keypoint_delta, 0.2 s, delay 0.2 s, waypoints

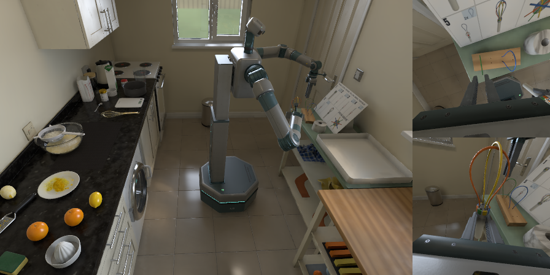R 710 935 1637, 26 43 86, 96 0 -29, 24. L 872 857 1832, 0 100 0, -15 0 -99, 21. Base. Camera 950, 1 58 81, 100 -2 0

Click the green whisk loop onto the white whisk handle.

R500500500509499498491500503 L500545499499500500500500500 B500500500
